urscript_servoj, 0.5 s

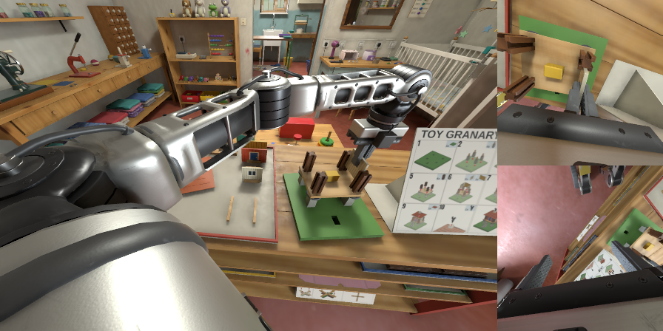R joints 152 47 -119 108 -47 98 -127, 343 -212 385, 0 0 -100, 0 100 0, 110. L joints 90 8 -84 48 -94 94 86, 581 73 164, 0 0 -100, 72 -70 0, 5. Torso joints 381. Base. Head 43 43. Camera 100 57 480, 53 50 -68, 69 -73 0
servoj([2.6475, 0.8237, -2.0734, 1.8772, -0.8244, 1.7126, -2.2192]) # right
rq_move(0) # right
servoj([1.5636, 0.1385, -1.4741, 0.8402, -1.6379, 1.6337, 1.4986]) # left
rq_move(243) # left
set_torso([0.381])
set_base([0.000, 0.000, 0.0000])
set_head([0.7557, 0.7496])

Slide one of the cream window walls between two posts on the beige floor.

servoj([1.5235, 0.1411, -1.4890, 0.8446, -1.6540, 1.5918, 1.5003]) # left
rq_move(254) # left
set_head([0.7546, 0.7496])
